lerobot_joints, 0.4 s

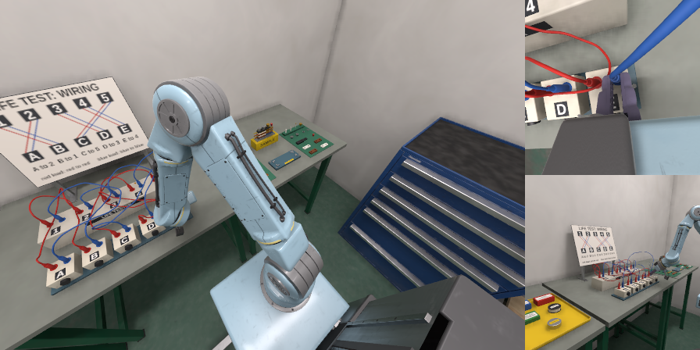R joints -11 33 26 134 -141 50 138, 505 190 920, 72 0 -70, -2 -100 -2, 11. Torso joints 512. Base. Camera 3 137 1498, 54 -40 -74, -60 -80 0
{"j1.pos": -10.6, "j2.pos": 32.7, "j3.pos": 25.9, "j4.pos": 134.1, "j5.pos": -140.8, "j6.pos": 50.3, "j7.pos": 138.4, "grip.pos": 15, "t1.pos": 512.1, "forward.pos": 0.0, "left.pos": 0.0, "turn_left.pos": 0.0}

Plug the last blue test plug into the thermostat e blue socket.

{"j1.pos": -10.6, "j2.pos": 34.5, "j3.pos": 25.9, "j4.pos": 134.1, "j5.pos": -142.6, "j6.pos": 51.7, "j7.pos": 139.3, "grip.pos": 0, "t1.pos": 511.7, "forward.pos": 0.1, "left.pos": 0.2, "turn_left.pos": 0.0}
